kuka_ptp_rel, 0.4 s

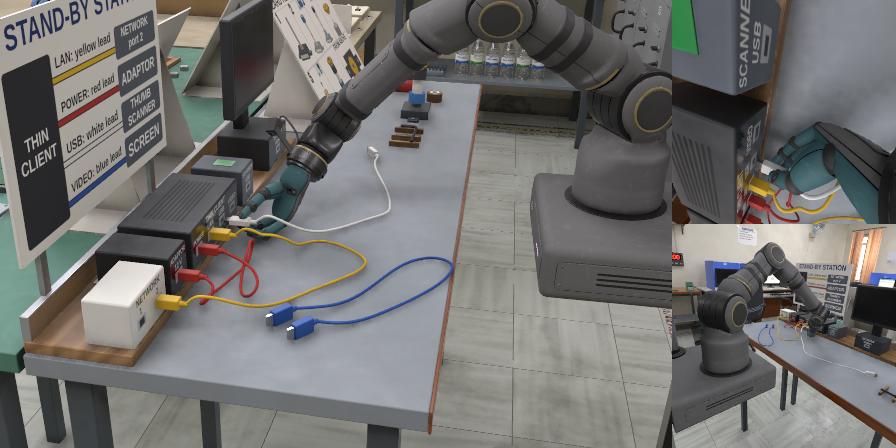R joints -25 50 -32 96 99 56 59, 602 146 40, 57 82 -7, -7 -4 -100, 5, tips 12 29 104, 18 46 105, 4 47 105. Torso joints 515. Base. Camera 301 1201 552, 14 -89 -43, -99 -16 2

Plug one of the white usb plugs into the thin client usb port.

PTP_REL {A1 0.63, A2 0.98, A3 -0.01, A4 -1.87, A5 -0.77, A6 0.57, A7 0.81}
GRIP(0.0)
SET_thumb({thumb_x 1.2, thumb_y 0.0, thumb_z -0.6})
